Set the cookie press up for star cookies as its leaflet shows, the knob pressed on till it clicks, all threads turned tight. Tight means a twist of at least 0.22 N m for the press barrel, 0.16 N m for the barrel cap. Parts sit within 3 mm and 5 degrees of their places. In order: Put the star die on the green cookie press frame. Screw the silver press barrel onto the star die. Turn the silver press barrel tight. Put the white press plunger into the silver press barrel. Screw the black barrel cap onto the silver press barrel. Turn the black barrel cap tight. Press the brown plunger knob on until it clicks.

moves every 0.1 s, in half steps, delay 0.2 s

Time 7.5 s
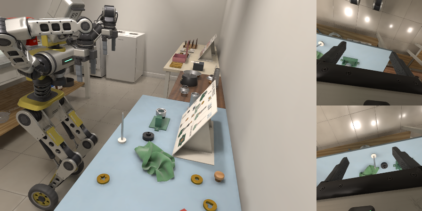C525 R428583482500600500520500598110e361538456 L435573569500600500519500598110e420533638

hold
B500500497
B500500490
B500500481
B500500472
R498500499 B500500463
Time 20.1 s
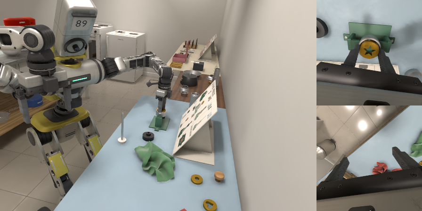C525 R427583392500600500562500578110e356537400 L517637525500600500536500593047e493584593

hold
L500500500
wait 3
L500500500500500500512
hold
hold
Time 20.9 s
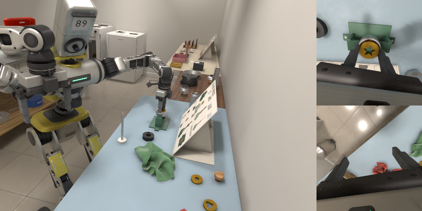C525 R427583392500600500562500578110e356538400 L517637525500600500536500593058e493584593

hold
L500494500500500500517
L501476503
L509462512499496502500
L533462532499488502500
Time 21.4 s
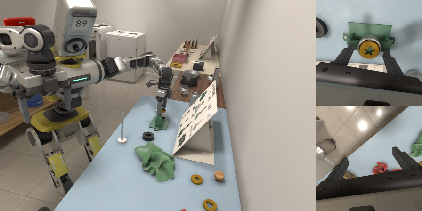C525 R427583392500600500562500578110e356538400 L517636525500600500536500593076e493584593

L555468554502480501500
L573474570503470499500
L584478579501462498500
L587480583500456500500
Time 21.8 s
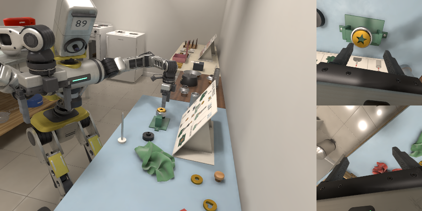C525 R427583392500600500562500578110e356538400 L526628533499600500525500597076e491586595

L588478584503452499500
L589476582503452499500
L589474579501452498500
L590472578501456498500
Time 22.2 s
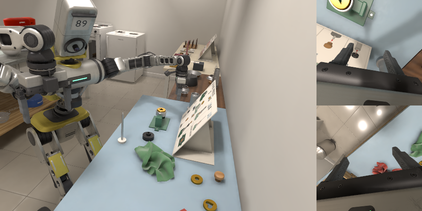C525 R427583392500600500562500578110e356538400 L545623552499600500491500600076e491585595

L586474571504462497500e531454460
L574486560504470497500
L557500546502478497500
L534526526501486498500
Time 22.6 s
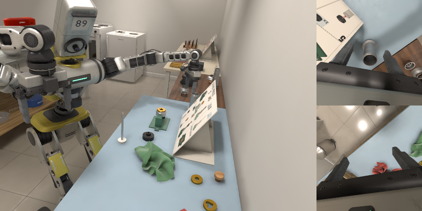C525 R427583392500600500562500578110e356538400 L564618568499600500461500592076e498577587

L517532510501492498500
L507518504
L502504501
hold
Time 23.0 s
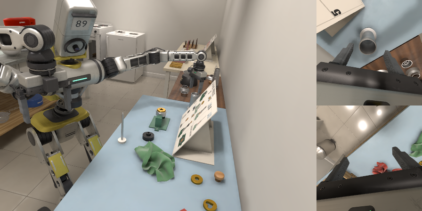C525 R427583392500600500562500578110e356538400 L570622573499600500452500588076e500577584

hold
L504518497
L506536497
L505550498
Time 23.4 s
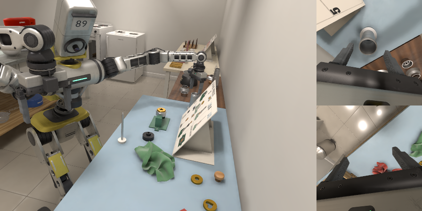C525 R427583392500600500562500578110e356538400 L571624573500600500452500588076e500577584

L503556499
L500552500
L500542500
L500528500
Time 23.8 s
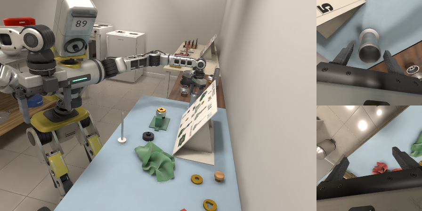C525 R427583392500600500562500578110e356538400 L571635573499600500452500588076e500580584

L499516502
L500508500
L500502500
hold
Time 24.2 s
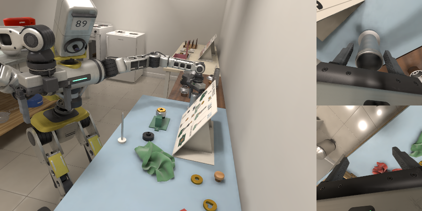C525 R427583392500600500562500578110e356538400 L571640573500600500452500588076e500581584

L500498500500500500460
L500500500500500500460
L500500500500500500460
L500500500500500500460
L500500500500500500490
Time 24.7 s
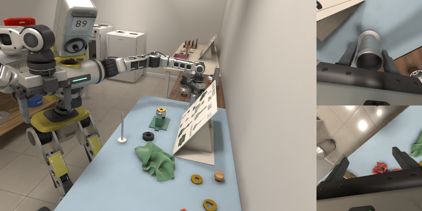C525 R427583392500600500562500578110e356538400 L571640573500600500452500588050e500581584

L500500500500500500490
L500500500500500500490
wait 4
L496480500500498500500
L486458497500494500500
L459444487500486500500
L432440478500476500500
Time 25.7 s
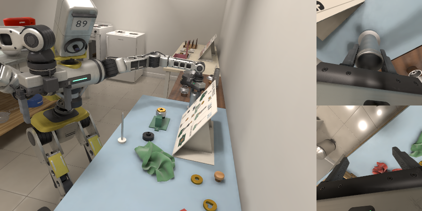C525 R427583392500600500562500578110e356538400 L570635573500600500450500587051e499581586

L413442467500466500500
L405448456500458500500
L405452445499452502500
L406456438499448502500
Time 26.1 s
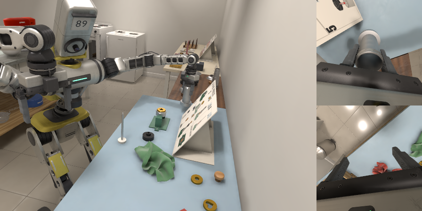C525 R427583392500600500562500578110e356538400 L552623566501600500431500572051e490587596

L409460429499446502500
L416464421499446502500
L422468413499448502500
L428474407499452502500
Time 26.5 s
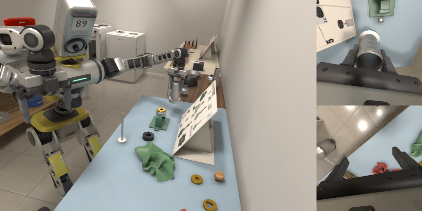C525 R427583392500600500562500578110e356538400 L533614550500600500408500539051e487589598

L438484406499460502500
L450494408499468502500
L466508430499478502500
L480520457499488502500e511478484
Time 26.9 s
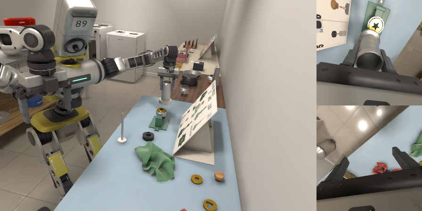C525 R427583392500600500562500578110e356538400 L519611531500600500400500509051e493582593

L491516479499494502500e506490494
Le502496497
hold
hold
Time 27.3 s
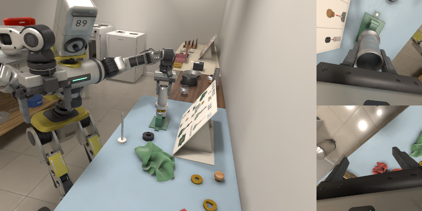C525 R427583392500600500562500578110e356537400 L517614525499600500400499503051e495579590

L500510500
L500520500
L500522500
L500518500
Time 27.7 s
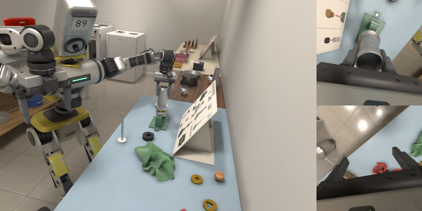C525 R427583392500600500562500578110e356538400 L517616525499600500400499503051e495580591

L500514500
L500512500498506499500
L500508500498534499500
L500504500500566500500
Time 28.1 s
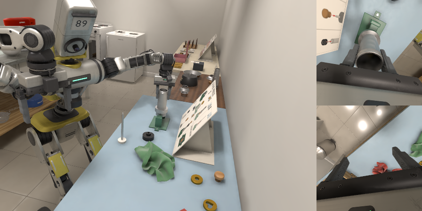C525 R427583392500600500562500578110e356537400 L517620525500600500400500505051e494581591

L500504500500590500500
L500504500500606500500
L500504500500612500500
L500504500500612500500
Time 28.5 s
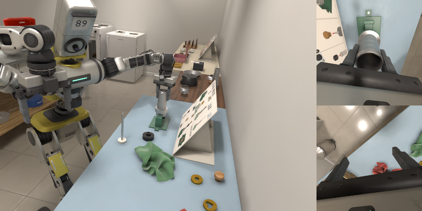C525 R427583392500600500562500578110e356538400 L517620525500600500422500563051e495582591

L500504500500612500500
L500504500500614500500
L500504500500614500500
L500504500500612500500e497498501
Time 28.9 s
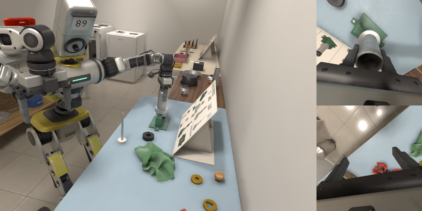C525 R427583392500600500562500578110e356538400 L517620525500600500497500600051e495582591

L500504500500612500500
L500502500500614500500
L500502500500614500500
L500502500500612500500
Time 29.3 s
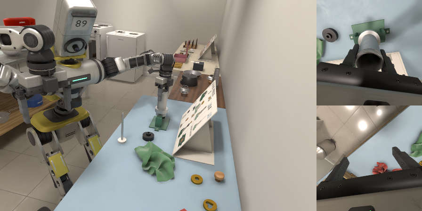C525 R427583392500600500562500578110e356538400 L517620525500600500574500568051e495582591

L500502500500612500500
L500502500500612500500e496498503
L500502500500612500500
L500502500500612500500
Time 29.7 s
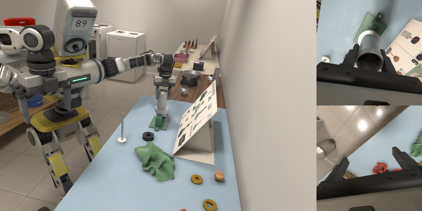C525 R427583392500600500562500578110e356538400 L517620525500600500599500488051e495582591

L500502500500612500500
L500502500500612500500
L500502500500612500500
L500500500500612500500
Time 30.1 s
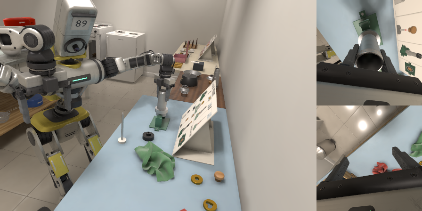C525 R427583392500600500562500578110e356538400 L517620525500600500556500417051e495582591

L500500500500612500500e497498501
L500500500500612500500
L500500500500612500500
L500500500500610500500
